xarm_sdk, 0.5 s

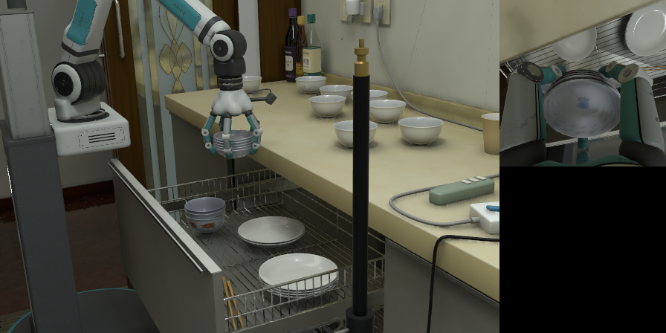R 362 -385 279, 1 0 -100, -95 -30 -1, 89, tips 0 -54 146, 49 -16 146, 30 41 147, -30 42 146, -50 -16 147. Base. Camera -207 -1785 695, 38 88 -30, 91 -41 -5
arm.set_servo_cartesian([362.1, -385.1, 279.2, -179.6, 0.1, -72.3])
arm.set_gripper_position(478)
arm.move_thumb(0.0, -54.4, 146.4)
arm.move_index(48.9, -15.8, 146.4)
arm.move_middle(29.9, 41.4, 146.7)
arm.move_ring(-30.2, 42.2, 146.4)
arm.move_little(-50.2, -16.0, 146.7)
base.move(0.0, 0.0, 0.0)

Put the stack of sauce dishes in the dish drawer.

arm.set_servo_cartesian([272.7, -407.1, 194.7, -179.8, 0.0, -84.1])
arm.set_gripper_position(399)
arm.move_thumb(0.0, -42.2, 144.6)
arm.move_index(30.6, -9.4, 142.6)
arm.move_middle(17.9, 26.4, 142.7)
arm.move_ring(-19.2, 25.2, 142.4)
arm.move_little(-31.3, -10.8, 142.7)
base.move(-0.1, -0.2, 0.0)
